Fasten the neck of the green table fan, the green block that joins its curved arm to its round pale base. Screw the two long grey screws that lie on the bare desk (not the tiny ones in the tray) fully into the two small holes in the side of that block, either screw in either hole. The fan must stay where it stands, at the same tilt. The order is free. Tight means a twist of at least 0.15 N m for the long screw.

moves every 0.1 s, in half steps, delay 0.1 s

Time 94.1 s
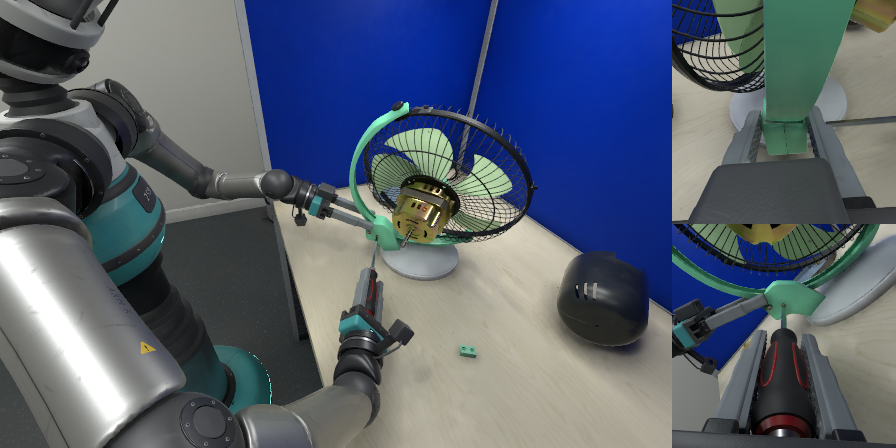C536 R518608359522502598571568482030e473557268 L519603399592535484483500401038e406596441

R498498501480496383500
R498498501480496383500
R498500501479496381500
R498500501479496381500
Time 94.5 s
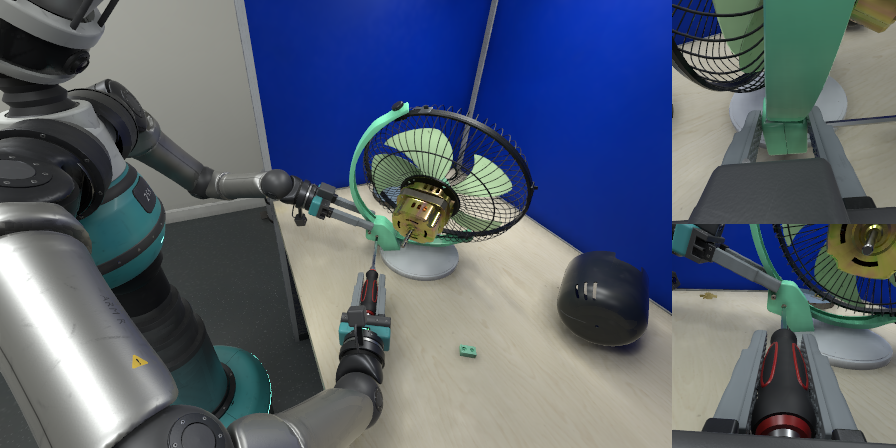C536 R518608359520502598597485481030e472560267 L519603399592535484483500401038e406596441

R500500500479496381500
R500500500479496381500e497504499
R501502502480496389500
R501500502489498431500
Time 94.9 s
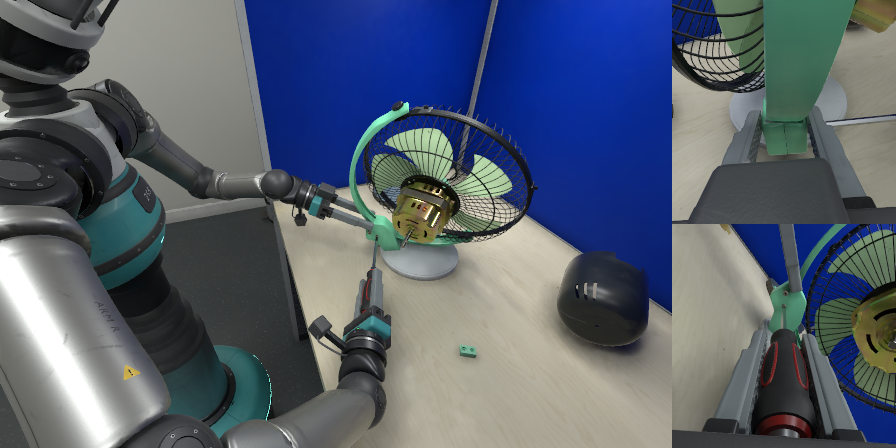C536 R517608359518503598550414494030e470562266 L519603399592535484483500401038e406596441

R502500504496500476500
R502500510
R503500514502502510500
R502498514510502550500
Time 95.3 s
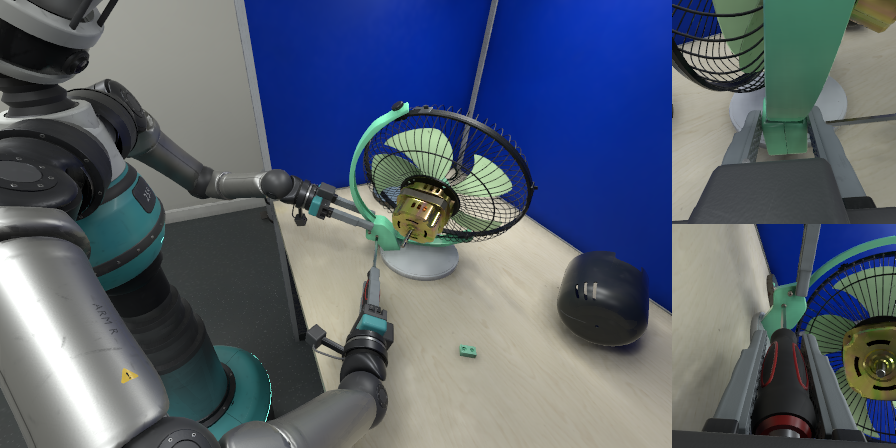C536 R518609359517504598531405498030e470563266 L520603399592535484483500402038e406596441

R501498513517504595500
R501496513520504617500
R501496513522504623500
R501496513522504623500
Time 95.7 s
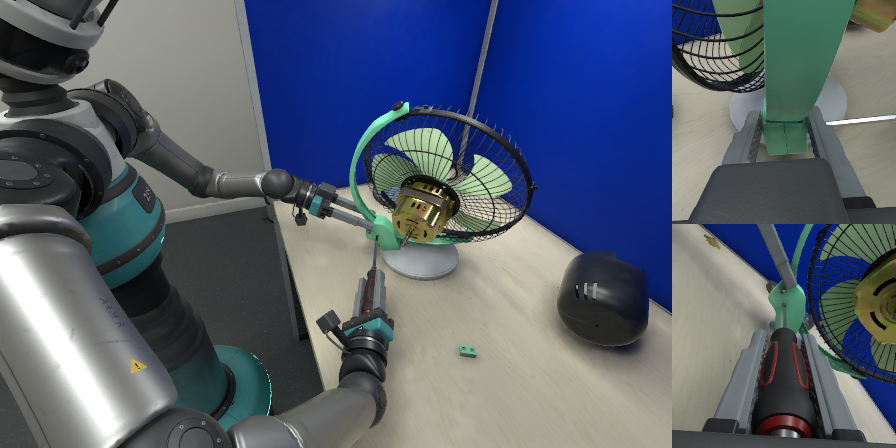C536 R518608360519502598583445486030e471561267 L520603400592535484482500402038e406595441

R501496513522504623500e515484511
R502496510522504623500e515484511
R502498510522504623500
R502498510524506622500
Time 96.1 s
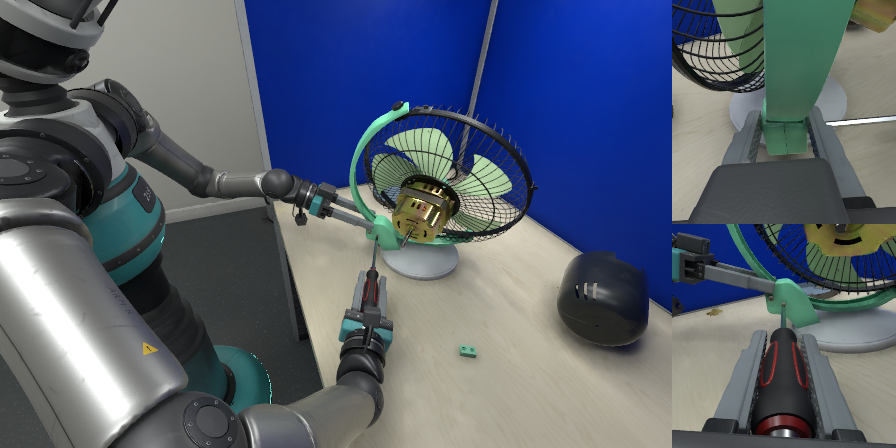C536 R518608360521502598593531480030e474558269 L520603400592535483482500402038e406595441

R500498511521506615500
R502496510513502575500
hold
R500498511503500507500
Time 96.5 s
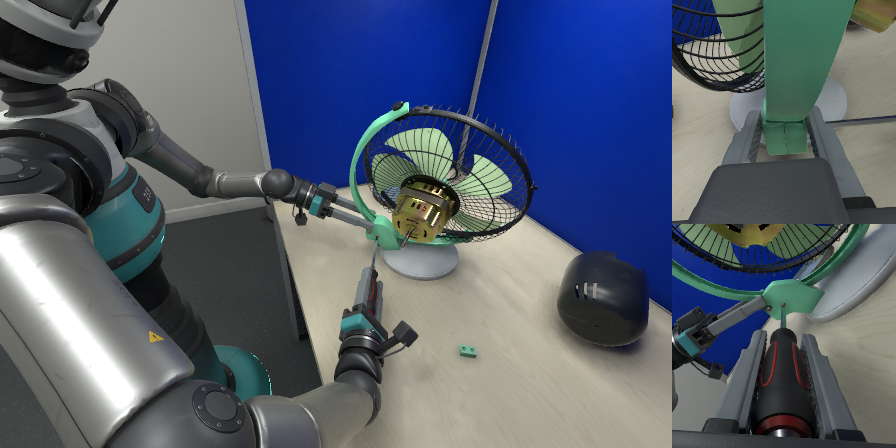C536 R518609360522503598554583485030e475556270 L520603400592535483482500402038e406595441

hold
R500496511505502511500
R500496511510502552500
R502498510517504595500
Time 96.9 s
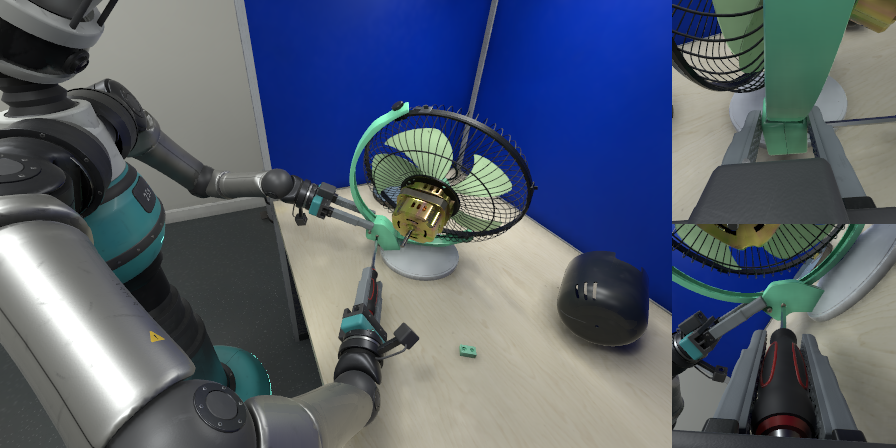C536 R518609360523503597548587486030e475556270 L520603400592535483482500402038e406595441

R500498511522504616500
R500498511521504615500e503496503
R500498511513504575500
hold
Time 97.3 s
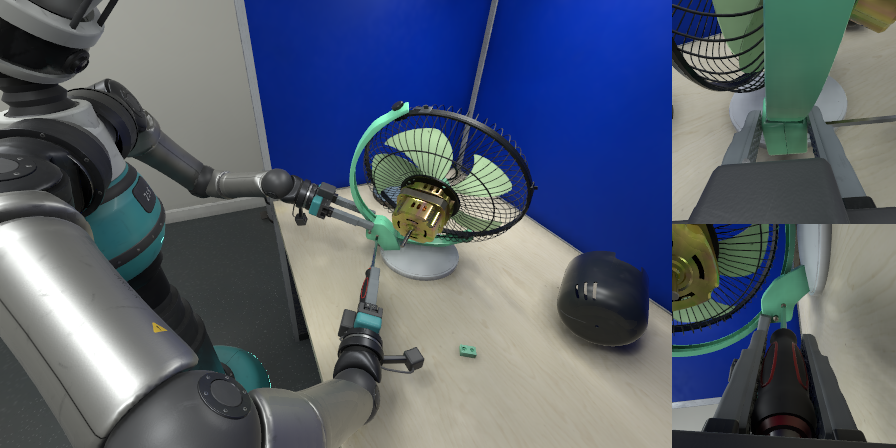C536 R518609360523505597472596502030e476554270 L520603400592535483482500402038e406595441

hold
R502498510
hold
R500498504
R499496498500500496500
R499496498494498453500
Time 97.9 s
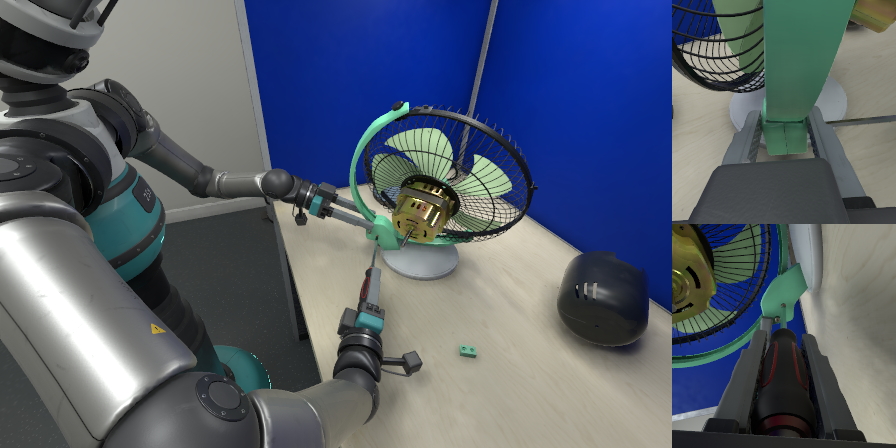C536 R518609360523505597470595502030e476554270 L520603400592535484482500402038e406595441

R500496500486496408500
R498496501482496387500
R498496501482496382500
R498498501482496382500
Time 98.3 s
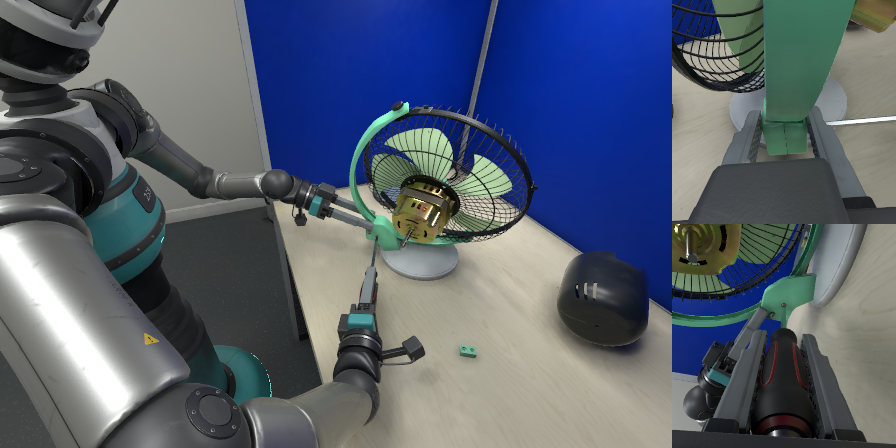C536 R518608360523504597525596490030e474556268 L520603399592535484483500401038e406596441

R498498501481494380500
R498498501481496380500
R498498501482496382500
R498498501480496383500
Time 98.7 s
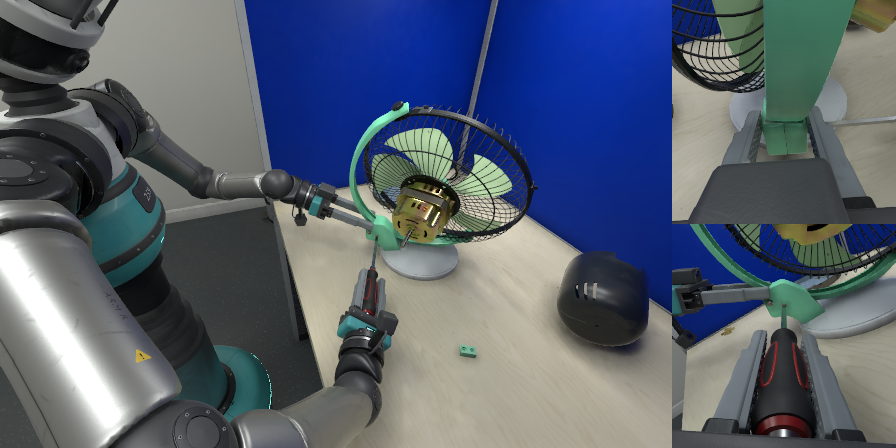C536 R518608360521502598590539480030e472560267 L520603399592535484483500401038e406596441

R498498501479496381500
R498500501479496381500
R501500502479494381500
R501502502479496381500e501500502
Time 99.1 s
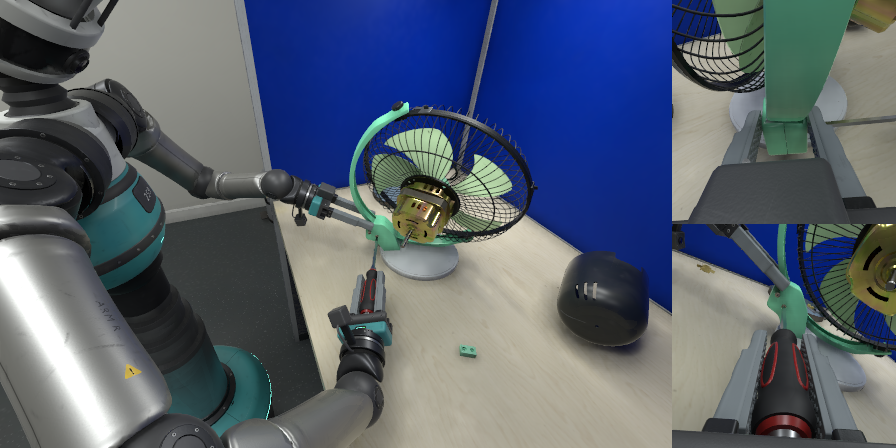C536 R517608360519502598587453484030e470562266 L519603399592535484483500401038e406596441

R501502502483496390500e509492505
R501500502489498431500
R502498506
R502498510
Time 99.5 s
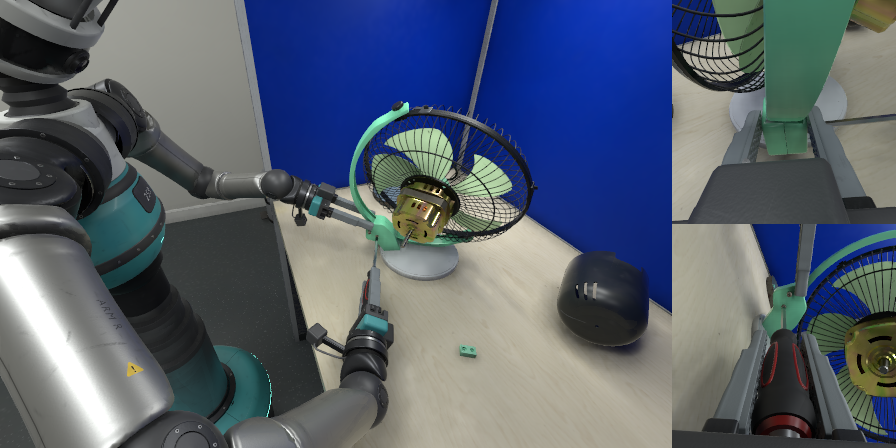C536 R517608360517503599533405498030e470562267 L519603399592535484483500401038e406596441

R503498514502502510500
R503498514510504550500
R501498513517504595500
R501496513520504617500
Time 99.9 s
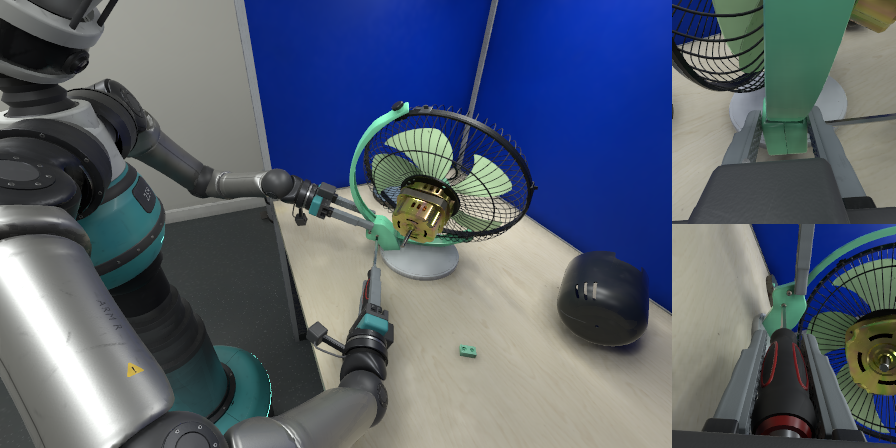C536 R518609360518503598544410495030e471562267 L520603400592535484482500402038e406595441

R501496513522504623500
R501498513522504623500
R501498513522504623500
R503496512522504623500
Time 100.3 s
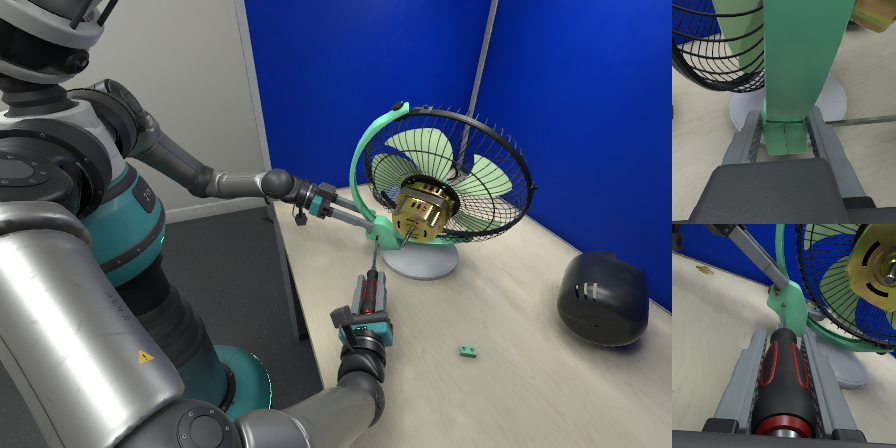C536 R518608360520501598595476481030e473560268 L520603400592535484482500402038e406595441

R503496512523504625500
R503496512523504625500
R501498513522504623500
R501498513522504623500
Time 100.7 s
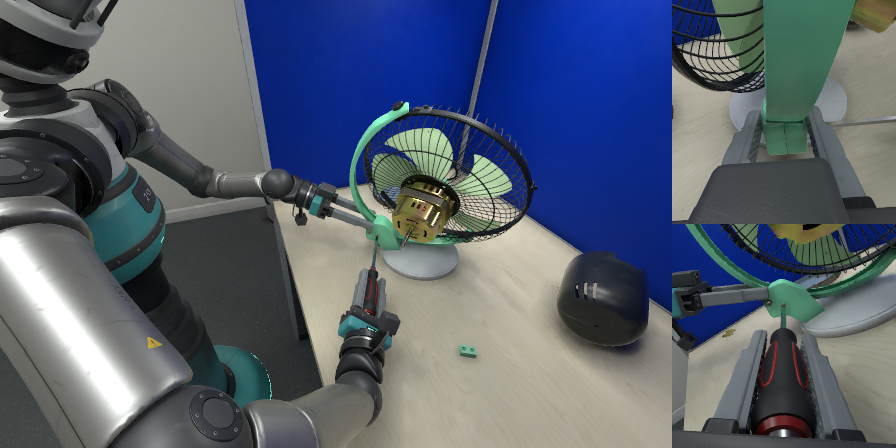C536 R518608360522502598577561482030e475557269 L520603400592535484482500402038e406595441

R500498511522506623500
R500498511522504623500
R502498510521504615500e518480517
R500498504513502575500e514486514
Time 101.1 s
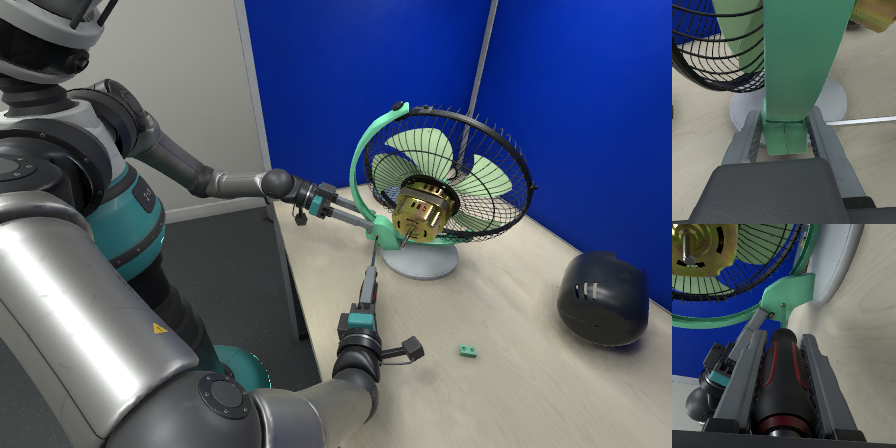C536 R518609360523504597501600495030e477554271 L520603400592535484482500402038e406595441

R499496498505502522500
R499496498494500459500
R499496498487496410500
R500496500482496388500
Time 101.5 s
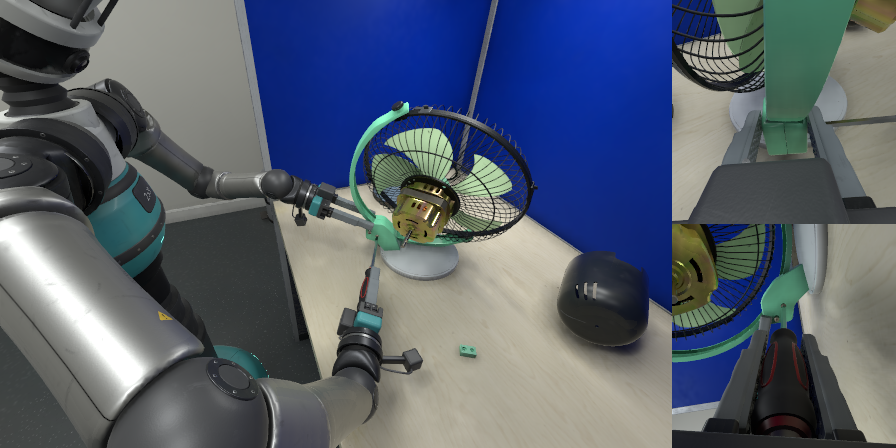C536 R518609360523505597484599499030e477552271 L520603399592535484483500401038e406596441

R500496500482496382500
R500498500481496380500
R498498501481494380500
R498498501481496380500
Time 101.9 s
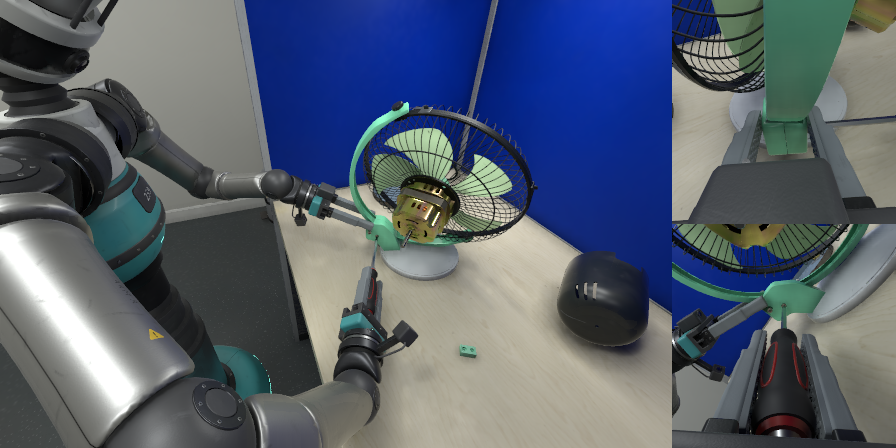C536 R518608360522503597563576483030e475556269 L520603399592535484483500401038e406596441

R498498501482496382500
R498498501480496383500e495510498
R498500501479496381500
R498500501479496381500
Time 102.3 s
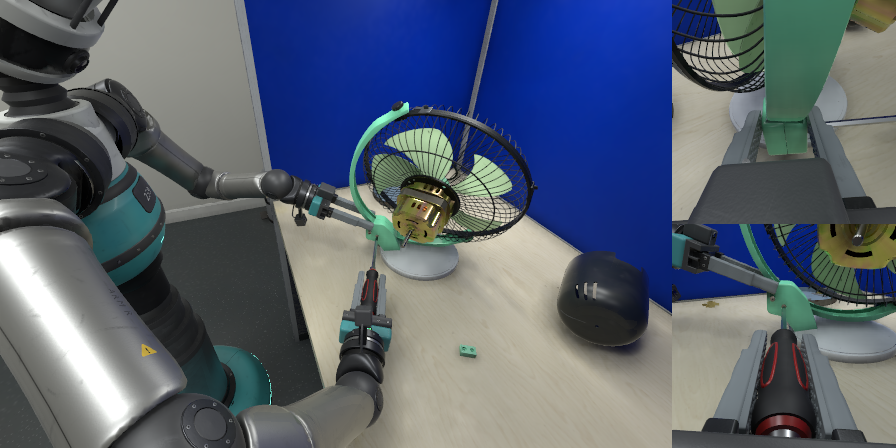C536 R518608360520501598598496480030e473559268 L520603399592535484483500401038e406596441

R498500501480496389500
R500500500489498431500
R500500500496500476500
hold
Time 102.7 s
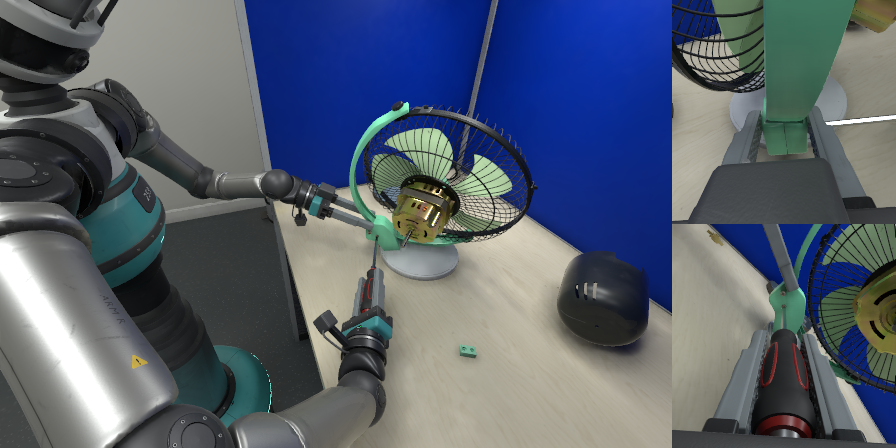C536 R517608360518502598570429489030e472561267 L520603399592535484483500401038e406596441

hold
R501500502493498451500
R501500502484498409500
R500500500489498431500
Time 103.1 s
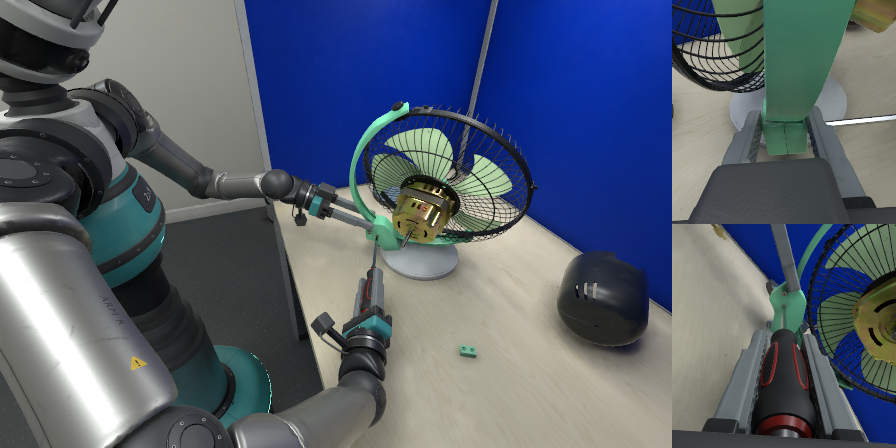C536 R517608360517503598550413494030e471561267 L520603399592535484483500401038e406596441

R501500502496500476500
R501500502
hold
hold
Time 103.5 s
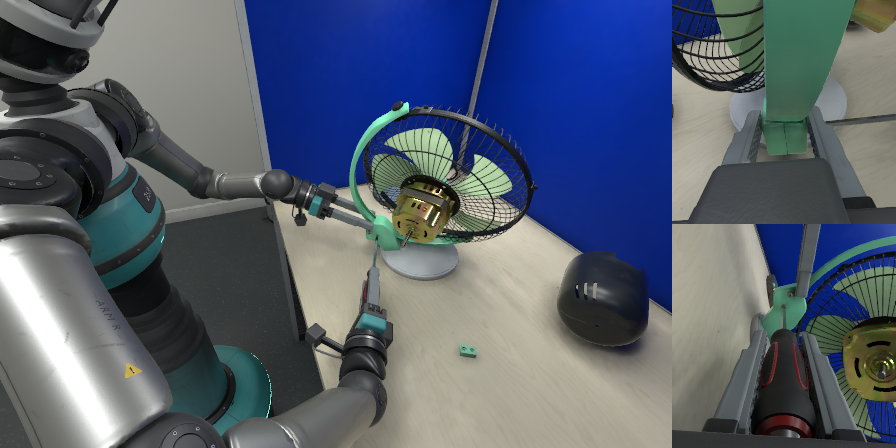C536 R517608360517504598531405498030e470562267 L520603399592535484483500401038e406596441

hold
R502498506
R504498509
R503498514502502510500
R502498514510502550500
R501498513517504595500
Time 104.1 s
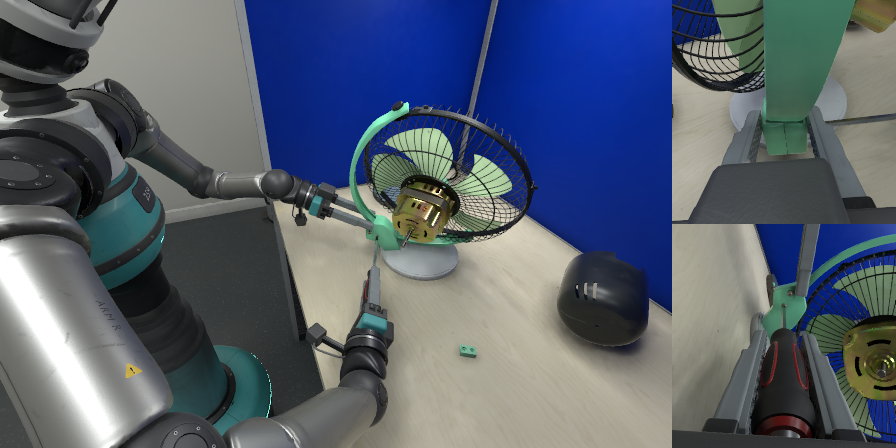C536 R518608360518504598533406498030e470562267 L520603399592535484483500402038e406595441

R501496513522504616500
R501496513521504621500
R501496513521504621500
R501496513522504623500
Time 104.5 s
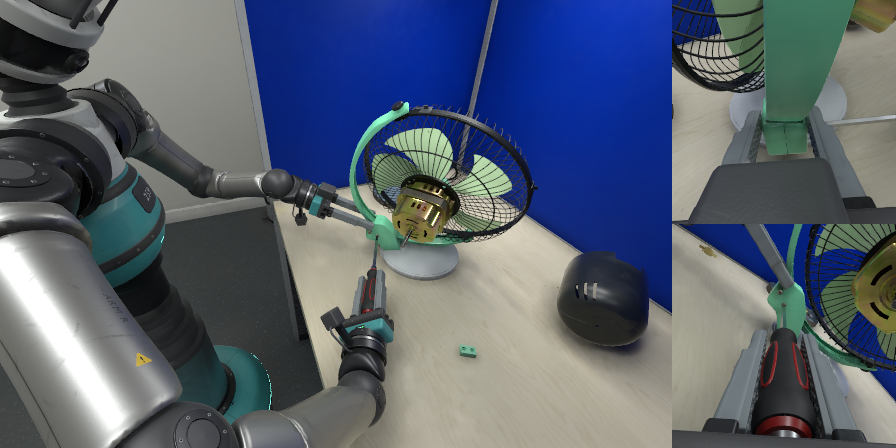C536 R518608360519502598588455484030e472560268 L520603400592535484482500402038e406595441

R501498513524504622500
R503498512524504622500e517484515
R503496512522504623500
R502496510522504623500
